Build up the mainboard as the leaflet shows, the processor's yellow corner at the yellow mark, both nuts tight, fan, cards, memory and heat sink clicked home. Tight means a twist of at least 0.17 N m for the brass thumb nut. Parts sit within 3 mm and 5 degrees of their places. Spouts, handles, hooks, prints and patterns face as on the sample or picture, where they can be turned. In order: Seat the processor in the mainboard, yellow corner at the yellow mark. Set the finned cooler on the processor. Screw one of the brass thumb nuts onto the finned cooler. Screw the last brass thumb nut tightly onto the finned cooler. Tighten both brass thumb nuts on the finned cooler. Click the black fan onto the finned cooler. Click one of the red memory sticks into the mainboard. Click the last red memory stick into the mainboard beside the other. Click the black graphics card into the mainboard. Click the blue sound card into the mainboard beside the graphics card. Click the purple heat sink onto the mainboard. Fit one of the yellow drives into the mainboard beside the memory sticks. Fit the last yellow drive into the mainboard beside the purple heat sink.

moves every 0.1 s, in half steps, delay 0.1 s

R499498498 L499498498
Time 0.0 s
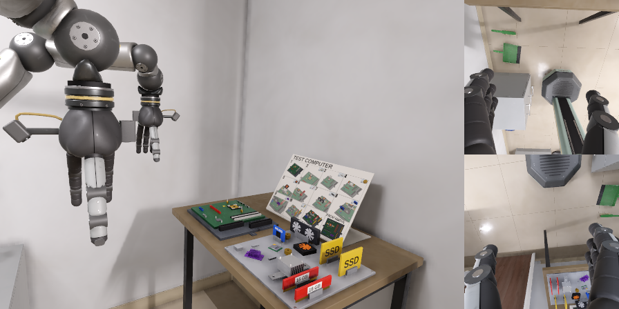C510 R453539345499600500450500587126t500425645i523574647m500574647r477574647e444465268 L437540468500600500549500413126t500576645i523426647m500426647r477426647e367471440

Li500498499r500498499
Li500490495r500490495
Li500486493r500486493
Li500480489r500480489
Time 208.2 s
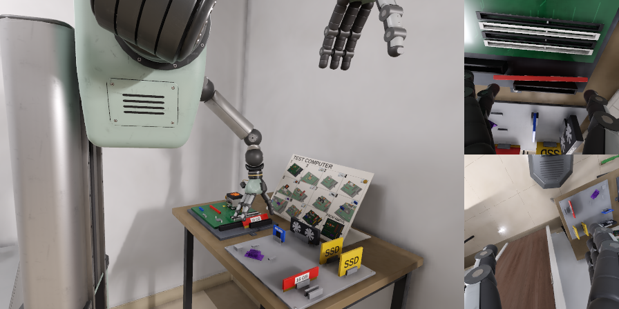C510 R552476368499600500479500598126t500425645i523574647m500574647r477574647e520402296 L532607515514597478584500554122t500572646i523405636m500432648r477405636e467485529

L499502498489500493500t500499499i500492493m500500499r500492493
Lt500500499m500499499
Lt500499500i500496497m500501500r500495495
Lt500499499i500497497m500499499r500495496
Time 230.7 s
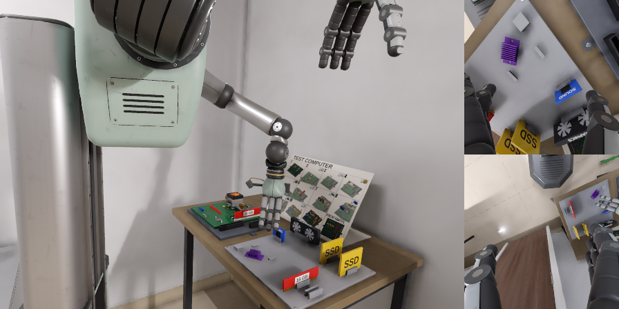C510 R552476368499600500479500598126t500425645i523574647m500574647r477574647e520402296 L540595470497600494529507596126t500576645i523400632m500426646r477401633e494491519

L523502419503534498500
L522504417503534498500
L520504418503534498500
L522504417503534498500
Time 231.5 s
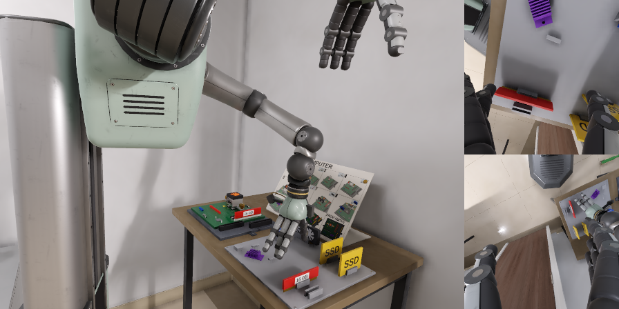C510 R552476367499600500479500598126t500425645i523574647m500574647r477574647e520402296 L550598434498600500573502568126t500576645i523400632m500426646r477401633e522497494

L519516427502532496500
L513522445503524498500
L505524471502512499500
L501518489499504498500
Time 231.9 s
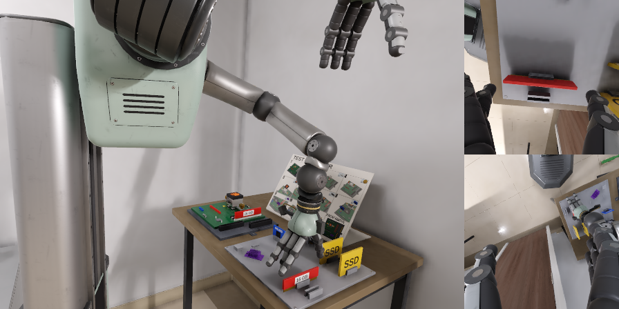C510 R552476367499600500479500598126t500425645i523574647m500574647r477574647e520401296 L554603422499600502584500554126t500576645i523400632m500426646r477401633e528500482

hold
hold
hold
hold
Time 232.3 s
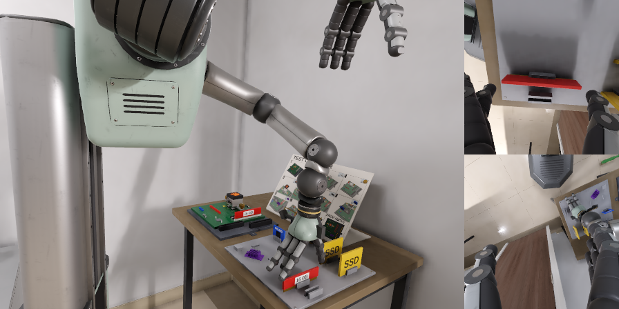C510 R552476367499600500479500598126t500425645i523574647m500574647r477574647e520401296 L554604422500600501584500554126t500576645i523400632m500426646r477401633e528500482

hold
hold
L497500502
hold
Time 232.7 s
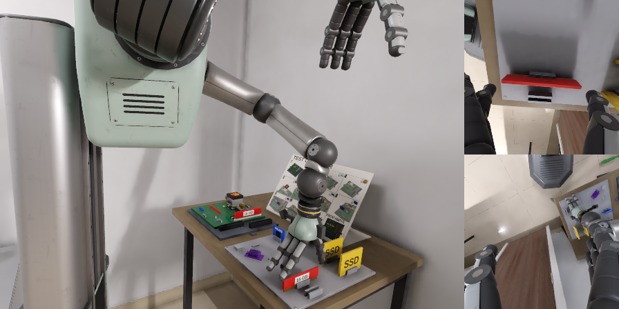C510 R552476367499600500479500598126t500425645i523574647m500574647r477574647e520401296 L554604422500600501584500554126t500576645i523400632m500426646r477401633e528500482

hold
hold
hold
L498510501
L498522501500502500500
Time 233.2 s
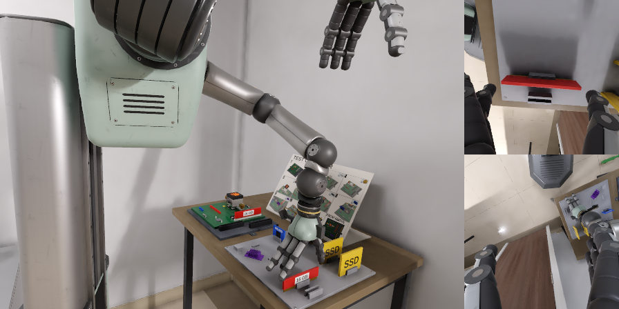C510 R552476367499600500479500598126t500425645i523574647m500574647r477574647e520401296 L554604422500600501584500554126t500576645i523400632m500426646r477401633e528501482

L497528502
L497526500t500498500i500497497m500502500
L497514500t500495500m500505500
L497504500499502498500t500494502i500497498m500509503r500496497
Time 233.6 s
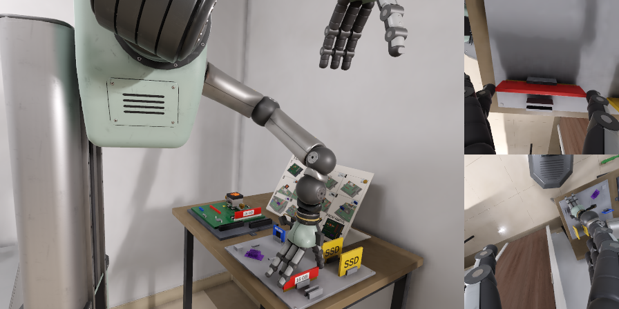C510 R552476367499600500479500598126t500425645i523574647m500574647r477574647e520401296 L554610422500600501585500553126t500576645i523400632m500426646r477401633e527504480

Lt500481506i500500499m500531507r500499499
Lt500467507i500503502m500553505r500502502
Lt500461507i500506505m500559502r500506505
L498500501t500460506i500506505m500559501r500506505
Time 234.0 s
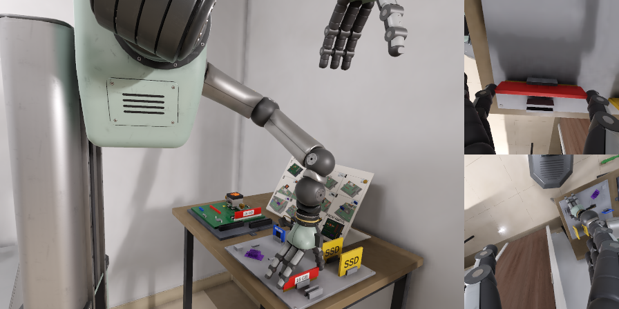C510 R552476367499600500479500598126t500425645i523574647m500574647r477574647e520401296 L554610422501600500585499553126t500574645i523402633m500429647r477401632e527504481

L498498501i500506505r500506505
L498490501i500507505r500506504
L498476501i500507504r500505503
L496462508
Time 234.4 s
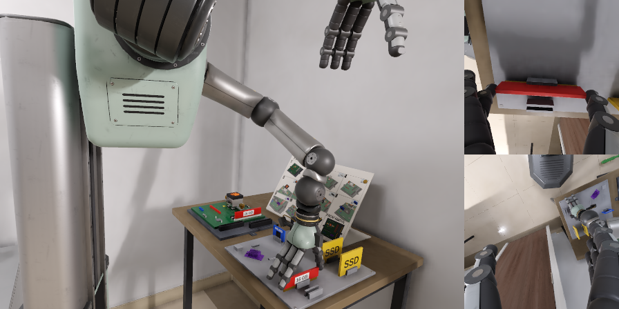C510 R552476367499600500479500598126t500425645i523574647m500574647r477574647e520402296 L554609423500600500585499553126t500573645i523409638m500429647r477409639e527503482

L492456519i500505503r500505503
L484460548i500507504r500507504
L475464575
L470468592
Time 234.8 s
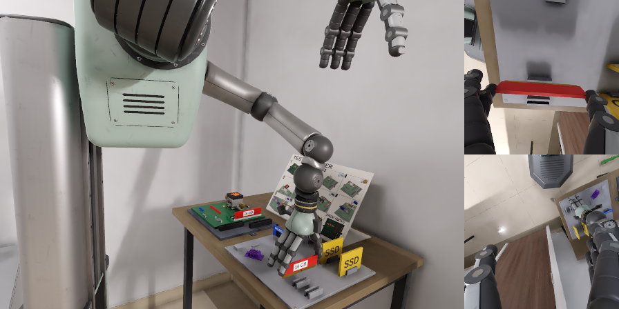C510 R552476367499600500479500598126t500425645i523574647m500574647r477574647e520401296 L552600430501600501585499553126t500573645i523416643m500429647r477415642e523497492

L468472596r500503502
L468476596e444468571
L469480597
L469480597i500501500r500500499
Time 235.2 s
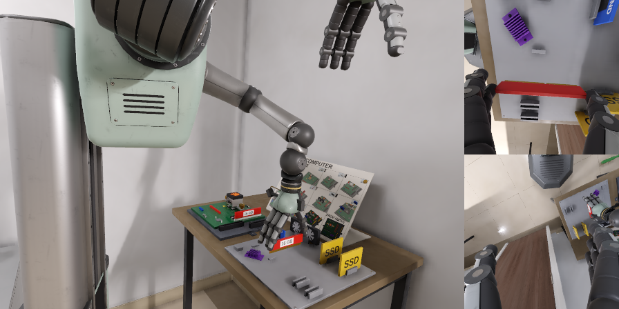C510 R552476367499600500479500598126t500425645i523574647m500574647r477574647e520402296 L545595451501600500585499553126t500573645i523419644m500429647r477418644e509490509

L468480596
L468480596
L468478599501498502500i500502501r500503501
L468480596
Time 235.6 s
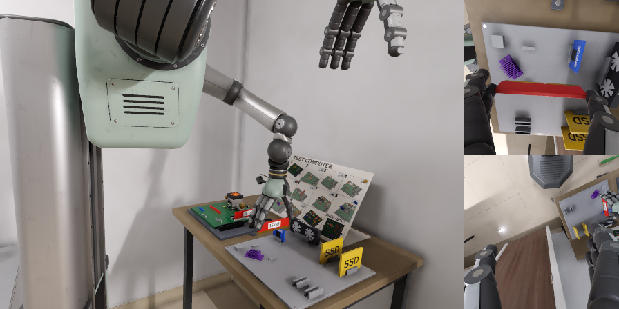C510 R552476367499600500479500598126t500425645i523574647m500574647r477574647e520402296 L538590472500600500585500553126t500573645i523420644m500429647r477419643e492485521

L468480596e427470534
L471480596
L470478595
L468480596
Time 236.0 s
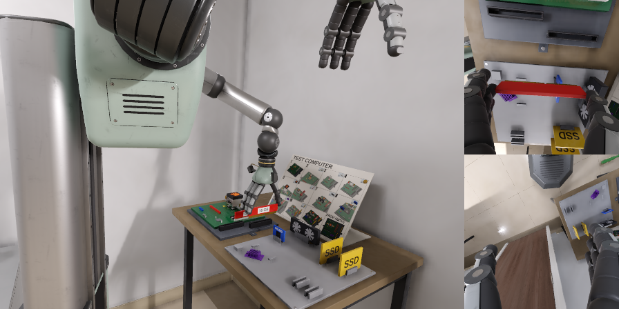C510 R552476368499600500479500598126t500425645i523574647m500574647r477574647e520402296 L532586494500600500585500553126t500573645i523422645m500429647r477422645e474479528

L468484596
L468492596
L470504595
L473526586
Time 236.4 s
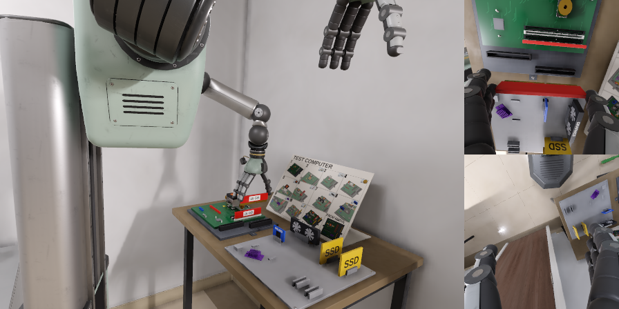C510 R552476368499600500479500598126t500425645i523574647m500574647r477574647e520402296 L525584515500600500585500553126t500573645i523422645m500429647r477422645e461478530

L475548575
L481566550
L490572526
L495556509
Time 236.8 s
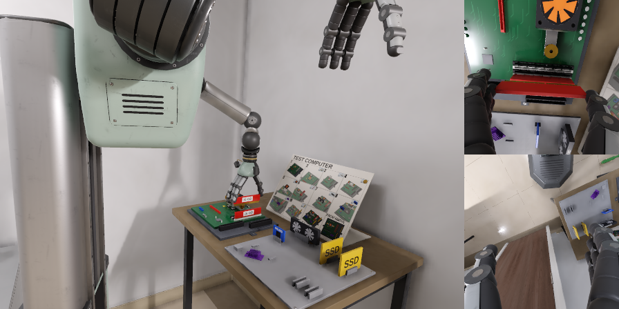C510 R552476368499600500479500598126t500425645i523574647m500574647r477574647e520402296 L520596530499600500585501553126t500573645i523422645m500429647r477422645e462481530

L498532501e520510497
L498514497e512498499
hold
hold
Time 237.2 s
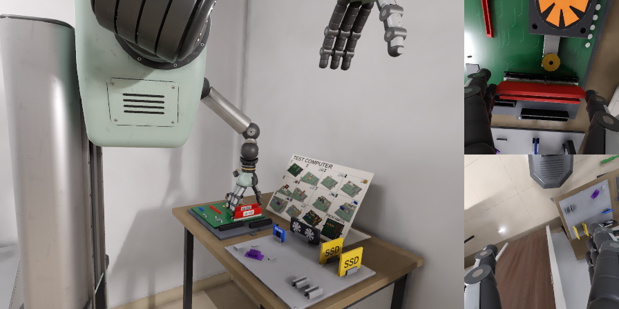C510 R552476368499600500479500598126t500425645i523574647m500574647r477574647e520402296 L520603531500600500585500553126t500573645i523422645m500429647r477422645e464482529

hold
hold
L500498497
L502500496503500500500
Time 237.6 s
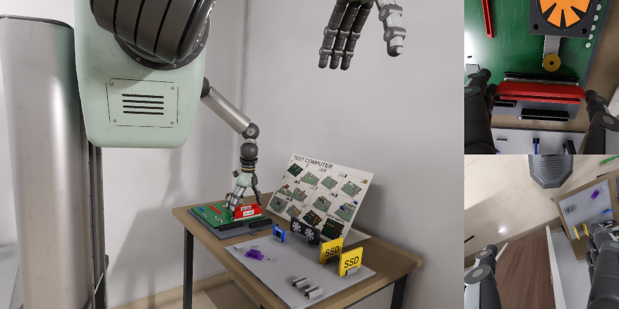C510 R552476368499600500479500598126t500425645i523574647m500574647r477574647e520402296 L520603531500600500585500553126t500573645i523422645m500429647r477422645e464482529

hold
L499500496501500502500
L498502497
L499504498
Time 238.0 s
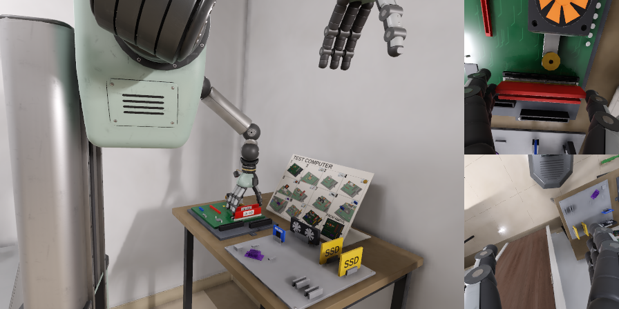C510 R552476368499600500479500598126t500425645i523574647m500574647r477574647e520402296 L520604530499600501585500553126t500573645i523422645m500429647r477422645e465482529

L497504500
L499504498
L499506498
L499498498
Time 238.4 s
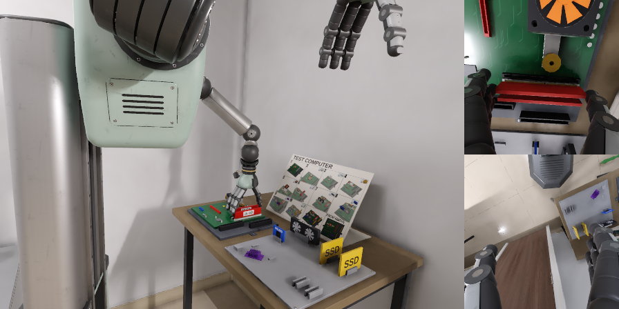C510 R552476367499600500479500598126t500425645i523574647m500574647r477574647e520402296 L520605530499600502585500553126t500573645i523422645m500429647r477422645e466483529

L499496498
hold
hold
hold
hold
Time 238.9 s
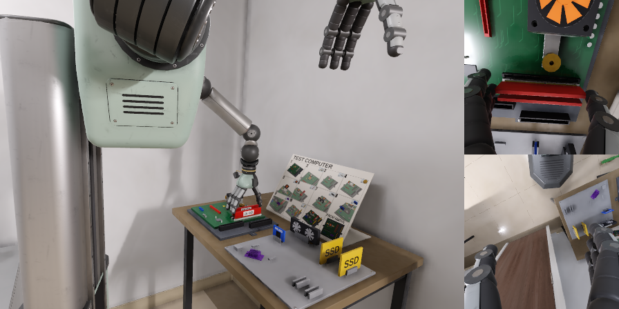C510 R552476368499600500479500598126t500425645i523574647m500574647r477574647e520402296 L520605530499600501585500553126t500573645i523422645m500429647r477422645e466483529

L499502498
L499506498
L496508498
L496510498
L496514498
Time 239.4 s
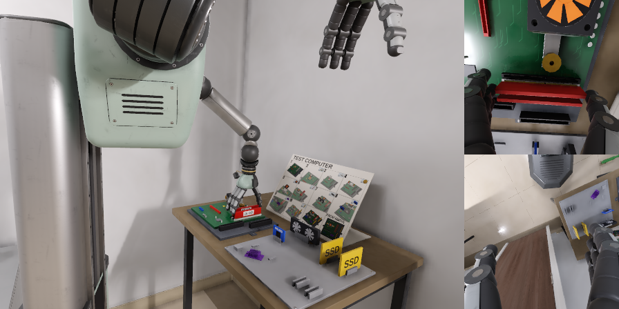C510 R552476367499600500479500598126t500425645i523574647m500574647r477574647e520402296 L520605530499600502585500553126t500573645i523422645m500429647r477422645e466483529

L494516499
hold
hold
hold
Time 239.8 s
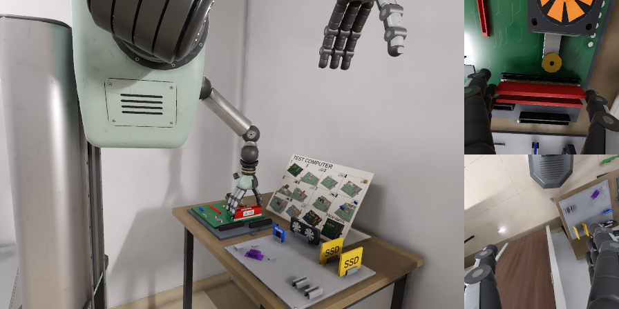C510 R552476367499600500479500598126t500425645i523574647m500574647r477574647e520402296 L520606530499600502585500553126t500573645i523422645m500428647r477422645e466483529

hold
L494516499
L493520501
L491522502
L490524500
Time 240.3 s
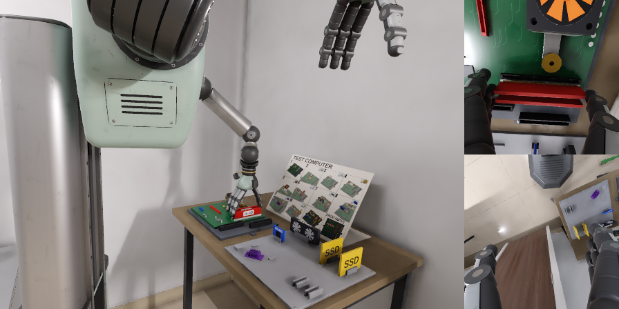C510 R551476367499600500479500598126t500425645i523574647m500574647r477574647e520402297 L520606530500600502585499553126t500573645i523422645m500428646r477422645e466483529

hold
hold
hold
hold
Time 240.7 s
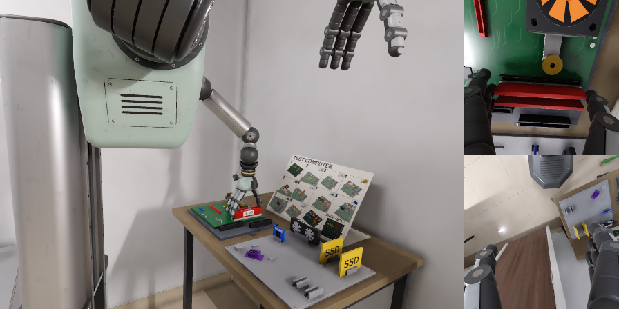C510 R552476367499600500479500598126t500425645i523574647m500574647r477574647e520402297 L520607530500600502584499553126t500573645i523422645m500428646r477422645e466484529

L494510499500500503500
L497504500501500504500
L499498498
L500494497501500504500
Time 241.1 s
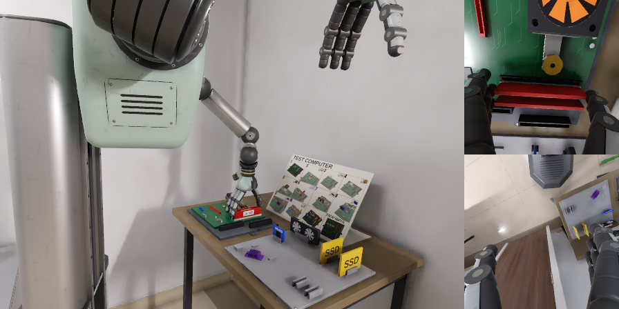C510 R552476367499600500479500598126t500425645i523574647m500574647r477574647e520402297 L520607530500600503584499553126t500573645i523422645m500428647r477422645e466484529

hold
hold
hold
hold
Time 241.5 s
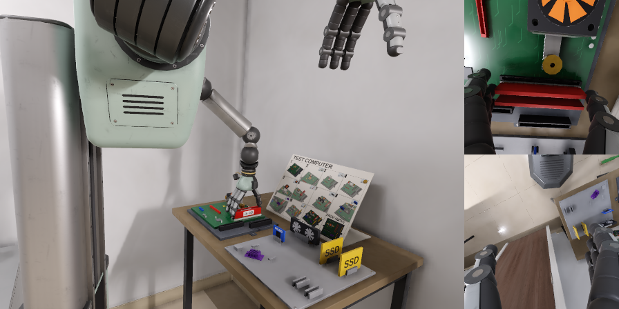C510 R552475368499600500479500598126t500425645i523574647m500574647r477574647e520402296 L520607530499600504584499554126t500573645i523422645m500428647r477422645e466484529

Lt500471506m500545504
Lt500490503m500515504
Lt500501500m500500501
Lm500500501
Lm500500501
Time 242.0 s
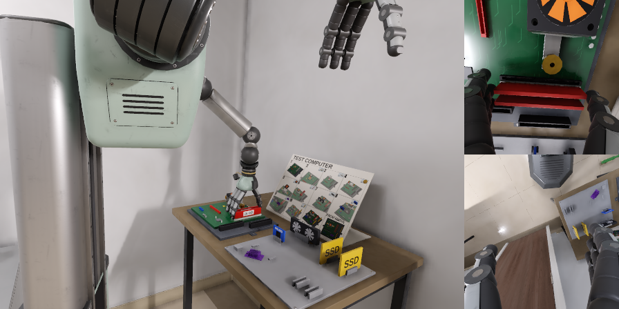C510 R552475368499600500479500598126t500425645i523574647m500574647r477574647e520402296 L520607530499600504584499554126t500575644i523422645m500425646r477422645e467484529

L499496498t500500501
L499496498
L499486498m500503501
L500474497
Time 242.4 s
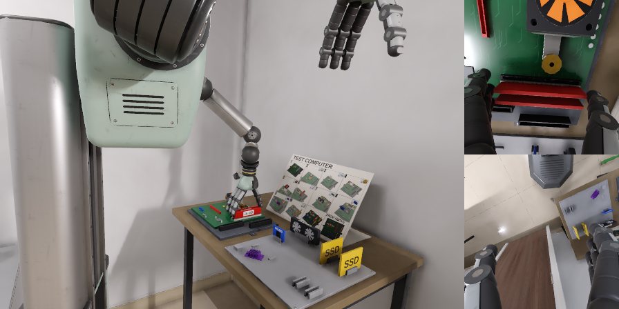C510 R552476368499600500479500598126t500425645i523574647m500574647r477574647e520402296 L520605531498600503584500553126t500576645i523422645m500425646r477422645e467483529

L507462489500492500500m500503501
L519456482500482500500
L530462474500474500500t500501500i500488493m500500499r500489494
L537472466500468500500i500482489m500499500r500486492
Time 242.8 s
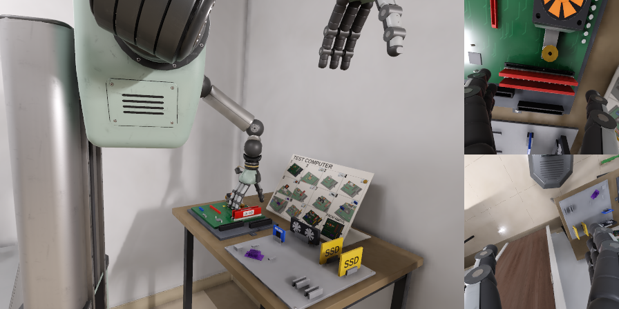C510 R551475368499600500479500598126t500425645i523574647m500574647r477574647e520402296 L524597527498600503578500563126t500576645i523420644m500428647r477420644e467481529

L540480467500464500500i500480488r500482489
L540486467500464500500t500499500i500486490m500499500r500486490
L539488465500464500500i500492494r500489492
L537490466500464500500i500495496
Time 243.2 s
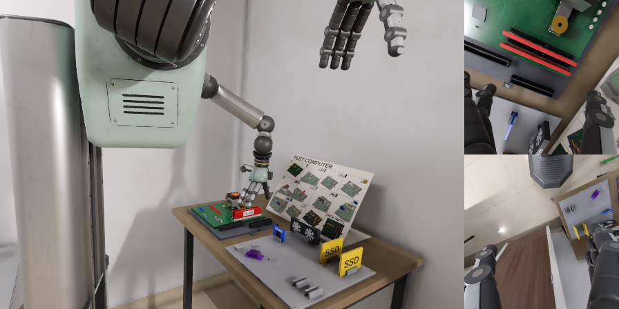C510 R552476368499600500479500598126t500425645i523574647m500574647r477574647e520402296 L533594520497600502557500582126t500575646i523401632m500426647r477401632e474482528

L541492465500464500500r500496497
L541494465500464500500e549506485
L541494465500464500500e546502484
L540494467500466500500
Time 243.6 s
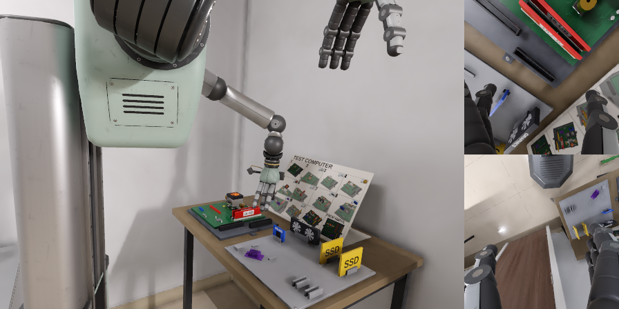C510 R552476368499600500479500598126t500425645i523574647m500574647r477574647e520402296 L543593513497600501533500594126t500575645i523397629m500426647r477397629e483483525

L539494465500466500500
L539494465502464499500
L537496466502464499500
L540496467500464497500
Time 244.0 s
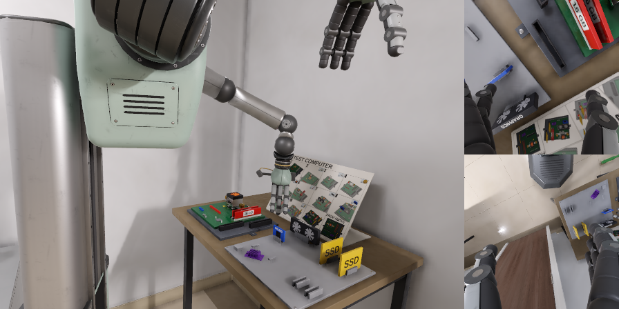C510 R552476368499600500479500598126t500425645i523574647m500574647r477574647e520402296 L552592506497600501506499600126t500575645i523398629m500426647r477397629e492485521

L540496467500466497500
L541496465500464497500
L539496465499464498500
L539498465500464497500
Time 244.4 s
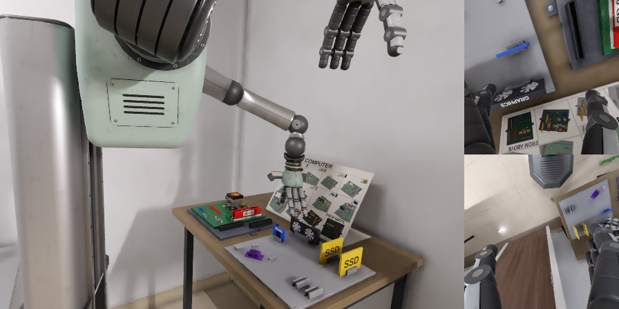C510 R552476368499600500479500598126t500425645i523574647m500574647r477574647e520402296 L561592499498600500479500598126t500575645i523398629m500426647r477397629e499488517

L537500466502466499500
L538502468502466499500
L537506469500468497500
L532510473500472497500
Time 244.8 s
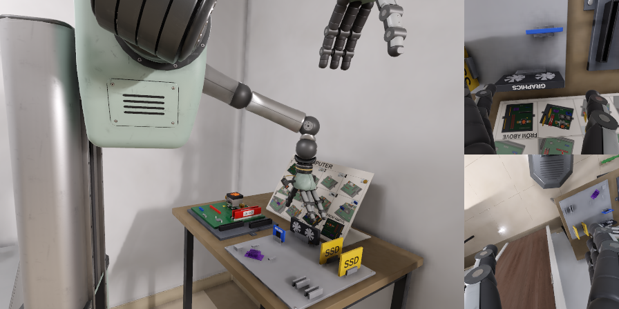C510 R552476367499600500479500598126t500425645i523574647m500574647r477574647e520402296 L570593493500600500454499589126t500575645i523398629m500426647r477397629e507491511

L519514482502482499500
L510516490500490500500
L502510496500496500500
L499502498
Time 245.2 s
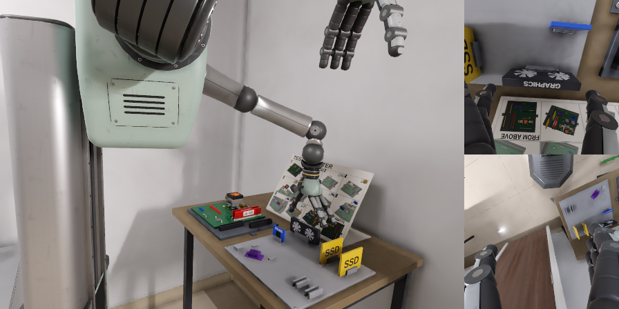C510 R552476367499600500479500598126t500425645i523574647m500574647r477574647e520402296 L573596490499600501446499584126t500575645i523398629m500426647r477397629e510493508

hold
hold
L496504498
L496512498
L496520498e507502492
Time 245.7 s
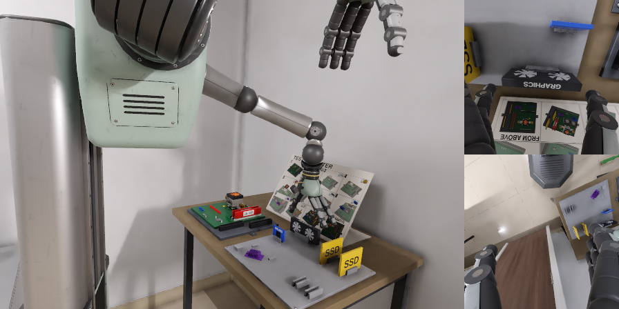C510 R552476367499600500479500598126t500425645i523574647m500574647r477574647e520402296 L573597490500600501446499584126t500575645i523398629m500426647r477397629e510494507

L497524500e505506491
L499520498500500497500
L497516500
L497506500500502500500t500487505i500501501m500521506r500503502
